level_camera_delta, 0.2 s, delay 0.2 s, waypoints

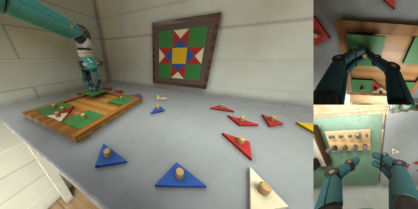R 606 -89 -86, 0 100 -1, -90 0 44, 28, tips 0 -23 145, 12 22 147, -12 22 147. L -328 145 536, 0 100 0, 91 1 -41, 4, tips 0 12 146, 12 -9 146, -12 -10 147. Base. Camera 207, 0 41 91, 100 0 0

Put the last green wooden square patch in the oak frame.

R499500500502500500501t500499500i500500500m500500500 L498519504500500500496t500497499i500502499m500502500 B499501500
